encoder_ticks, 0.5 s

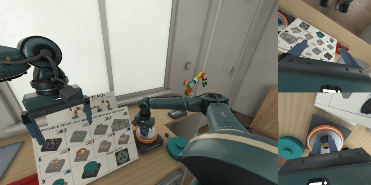R joints 76 73 -89 100 84 -79 96, 427 -404 93, 0 0 -100, 93 36 0, 24. L joints 110 2 -82 78 -72 102 -100, 412 -65 356, 0 0 -100, 0 100 0, 110. Torso joints 392. Base. Camera 97 -62 574, 68 -62 -40, -67 -74 0
2915,2881,1038,3182,3002,1151,3142,24,3302,2070,1112,2938,1234,3206,907,110,392,0,0,2048

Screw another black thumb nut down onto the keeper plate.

2924,2882,1026,3183,3005,1155,2340,36,3302,2070,1112,2939,1233,3206,907,110,392,0,0,2048
